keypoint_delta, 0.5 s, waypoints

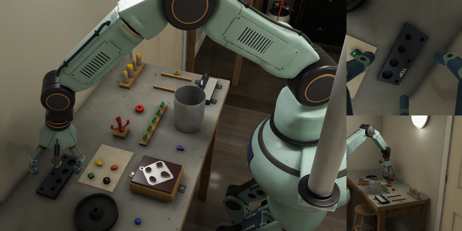R -311 716 559, -23 97 -3, -92 -21 32, 104, tips 0 -60 146, 52 30 147, -51 30 146. Base. Camera 783, 1 69 72, 100 -1 0

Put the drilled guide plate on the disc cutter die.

R453538493559480507553534504t500500500i500500500m500500500
